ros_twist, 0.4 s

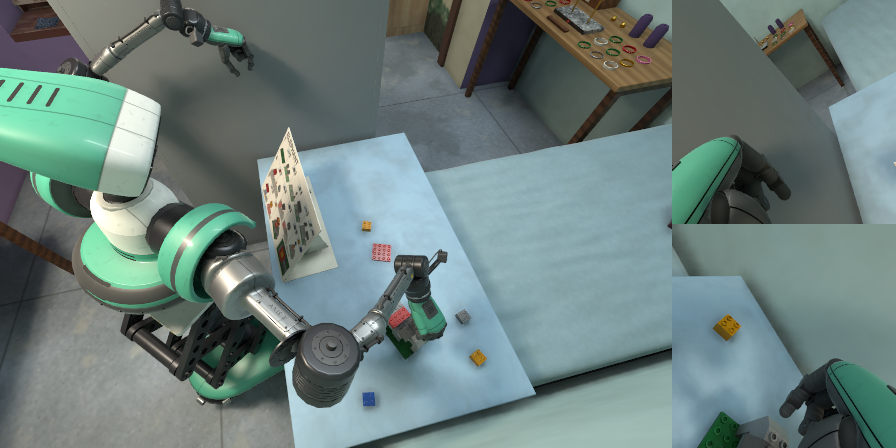R 235 -641 834, -12 5 -99, -39 -92 0, 25, tips 15 19 124, 15 74 125, 7 44 73, -10 41 64, -21 39 57. L 559 146 1151, 11 -4 -99, -86 50 -11, 14, tips 15 -27 124, 15 -67 125, 7 -43 74, -10 -40 66, -21 -39 60. Base. Camera -54 -570 1697, 44 29 -85, 52 -85 -3

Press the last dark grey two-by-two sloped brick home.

right_twist: {linear: {x: -0.023, y: -0.018, z: -0.007}, angular: {x: -0.10, y: -0.23, z: 0.00}}
right_gripper: {position: 0.025}
right_thumb: {thumb_x: 0.000, thumb_y: 0.000, thumb_z: 0.000}
right_index: {index_x: 0.000, index_y: 0.000, index_z: 0.000}
right_middle: {middle_x: 0.000, middle_y: 0.000, middle_z: 0.002}
right_ring: {ring_x: 0.000, ring_y: 0.000, ring_z: 0.005}
right_little: {little_x: -0.001, little_y: 0.000, little_z: 0.004}
left_twist: {linear: {x: 0.000, y: 0.000, z: 0.000}, angular: {x: 0.00, y: 0.00, z: 0.00}}
left_gripper: {position: 0.014}
left_thumb: {thumb_x: 0.000, thumb_y: 0.000, thumb_z: 0.000}
left_index: {index_x: 0.000, index_y: 0.000, index_z: 0.000}
left_middle: {middle_x: 0.000, middle_y: 0.000, middle_z: 0.000}
left_ring: {ring_x: 0.000, ring_y: 0.000, ring_z: 0.000}
left_little: {little_x: 0.000, little_y: 0.000, little_z: 0.000}
cmd_vel: {linear: {x: 0.000, y: 0.000}, angular: {z: 0.000}}
